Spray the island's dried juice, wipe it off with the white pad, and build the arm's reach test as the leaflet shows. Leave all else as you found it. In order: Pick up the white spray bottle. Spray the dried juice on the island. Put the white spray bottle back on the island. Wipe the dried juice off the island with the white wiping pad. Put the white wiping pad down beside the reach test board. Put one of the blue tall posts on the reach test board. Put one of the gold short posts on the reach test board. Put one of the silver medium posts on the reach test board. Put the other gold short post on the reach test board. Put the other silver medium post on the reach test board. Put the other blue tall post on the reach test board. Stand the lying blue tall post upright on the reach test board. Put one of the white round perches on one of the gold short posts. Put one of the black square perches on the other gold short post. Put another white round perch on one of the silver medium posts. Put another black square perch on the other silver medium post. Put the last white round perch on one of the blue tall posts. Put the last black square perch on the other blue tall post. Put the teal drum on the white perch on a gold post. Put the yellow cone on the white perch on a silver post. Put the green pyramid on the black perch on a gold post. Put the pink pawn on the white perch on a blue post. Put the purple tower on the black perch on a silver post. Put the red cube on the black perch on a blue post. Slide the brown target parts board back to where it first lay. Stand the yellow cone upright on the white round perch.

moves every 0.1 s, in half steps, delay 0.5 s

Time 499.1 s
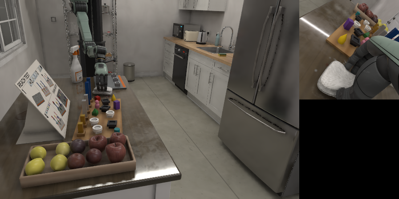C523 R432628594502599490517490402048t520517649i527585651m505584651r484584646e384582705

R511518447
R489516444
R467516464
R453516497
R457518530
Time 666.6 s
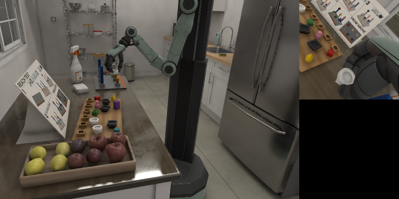C523 R450596598497600497418496443035t520528649i531583650m508582650r486551567e540594610

R500554548502516500500
R500548516
R499528504
R500510500
hold
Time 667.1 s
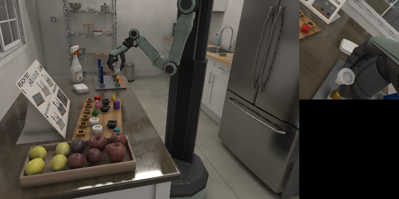C523 R449603626496600498405496468035t520528649i531583650m508582650r486551567e544594614

hold
R501502502i498491498
R501506502500496500500
R500506502500494500500
R500506502498496500500
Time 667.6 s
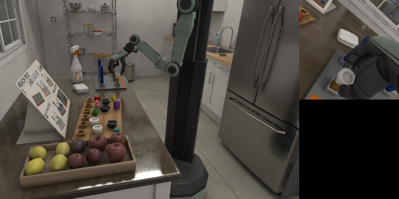C523 R449612630496600498404496473035t520528649i531583650m508582650r486551567e549595612

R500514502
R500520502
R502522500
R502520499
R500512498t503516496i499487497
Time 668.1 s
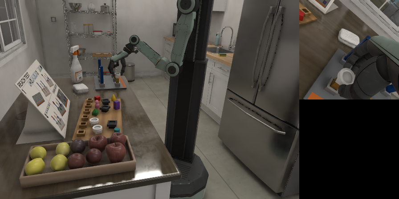C523 R449613630496600498405496470035t520528649i530583650m508582650r486551567e549595613

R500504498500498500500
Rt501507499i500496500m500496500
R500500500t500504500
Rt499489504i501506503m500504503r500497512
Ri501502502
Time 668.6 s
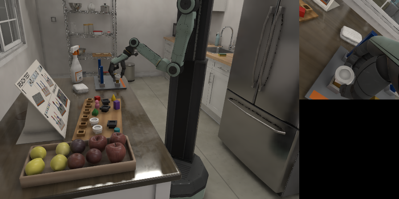C523 R449618631497600498405496470022t519536647i530579649m508575647r486551567e550595612

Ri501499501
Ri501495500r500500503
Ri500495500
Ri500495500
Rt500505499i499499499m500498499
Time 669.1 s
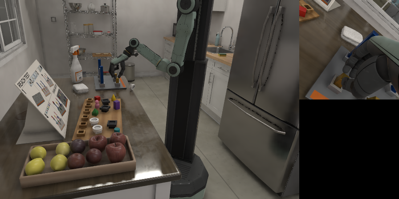C523 R449618630496600498405496469014t520541647i530575649m508574649r487549574e550595612

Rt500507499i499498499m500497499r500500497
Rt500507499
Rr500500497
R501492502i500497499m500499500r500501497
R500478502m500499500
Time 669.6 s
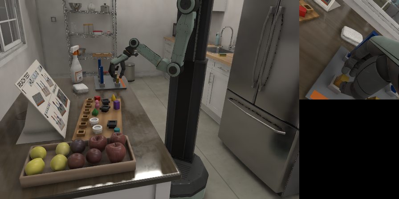C523 R449618630496600498405496469019t520534648i531570650m508576650r486548580e550595612

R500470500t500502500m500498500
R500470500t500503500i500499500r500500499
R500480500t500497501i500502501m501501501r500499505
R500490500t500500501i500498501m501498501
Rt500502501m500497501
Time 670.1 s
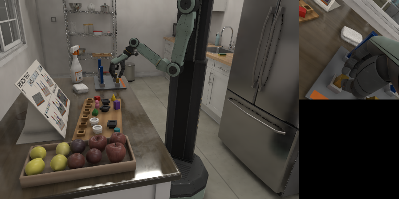C523 R450617631496600498405496469010t520542647i530568649m508573649r486549575e550595612

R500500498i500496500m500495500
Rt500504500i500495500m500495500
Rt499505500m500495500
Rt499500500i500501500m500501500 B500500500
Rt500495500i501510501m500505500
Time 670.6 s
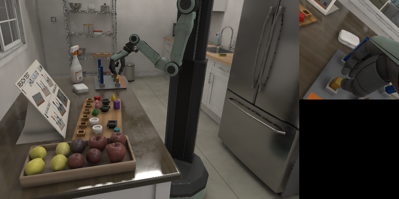C523 R449611631496600498405496469008t520542648i530567650m509571650r486548579e547595613

R500502500t500491500i501513501m500509500
Rt500489500i500514500m500510500
Rt500489500i500511499m500511500
Rt500488500i500510499m500511500
R500498500t500489500i500510500m500511500
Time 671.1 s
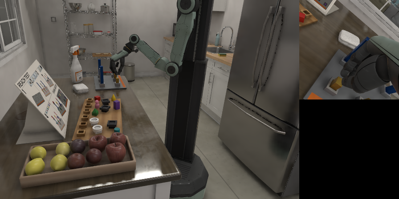C523 R449611630496600498405496469000t519546649i530563650m508566650r486548580e548595613

R500480500t500489500i500510500m500511500
R500458500t500489500i500511500m500511500
R499438487t500488500i500511500m500511500
R499428471t500489500i500510500m500510500
R495424447
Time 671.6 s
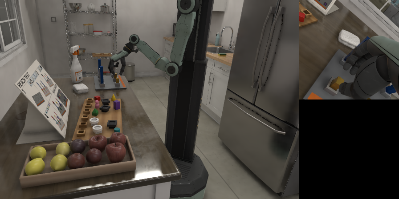C523 R449611630496600498405496469034t519530649i531583650m508583650r486548580e548595613

R492428426
R487436412
R485448405
R480464400
R475478397
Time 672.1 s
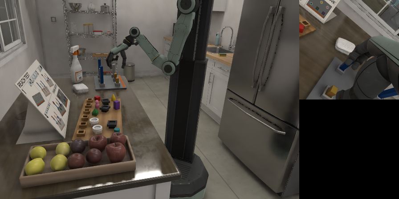C523 R449597626496600498405496469068t519512649i531600650m508600650r486548580e542594615

R472502400
R470524406
R478540433
R488546464
R495534488
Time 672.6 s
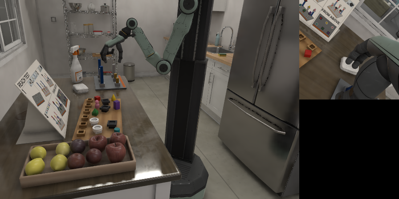C523 R444582600497600498405496469072t519511649i531601650m508602650r486548580e531591611

hold
R501504502
hold
hold
hold
